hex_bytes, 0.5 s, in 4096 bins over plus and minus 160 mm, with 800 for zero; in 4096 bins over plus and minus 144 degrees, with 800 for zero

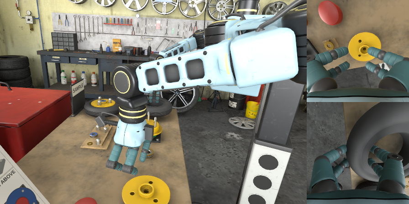R 25 363 1069, 0 100 1, -5 1 -100, 43, tips 19 -28 130, 19 31 131, -19 30 131, -19 -29 130. L -37 315 397, -1 100 0, 31 0 95, 34, tips 19 25 109, 19 -25 109, -19 -25 110, -19 25 110. Base. Camera 426, 2 34 94, 100 -5 0

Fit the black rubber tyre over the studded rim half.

7BBC88499800800800C068008008008008008008008008008008008007FD8057FD800800800B1E800800800800800800800800800800800800800800800
